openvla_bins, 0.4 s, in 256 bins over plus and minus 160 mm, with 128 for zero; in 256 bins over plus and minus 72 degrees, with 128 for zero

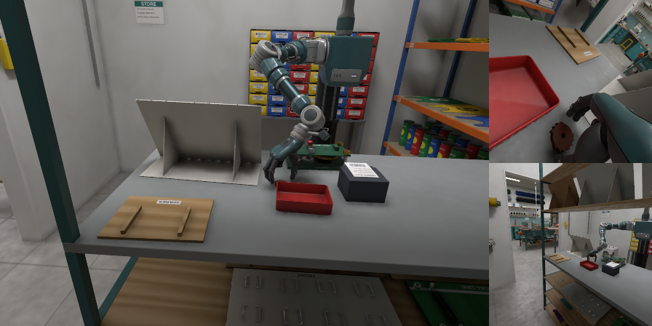R 127 50 979, -2 92 39, -95 11 -31, 62, tips 15 8 124, 24 85 125, 7 85 125, -10 40 66, -21 39 60. Base. Camera 455, 2 -92 -39

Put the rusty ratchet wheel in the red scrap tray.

127 138 132 128 129 129 165 128 128 128 128 128 128 128 128 128 128 128 128 128 128 128 128 128 128
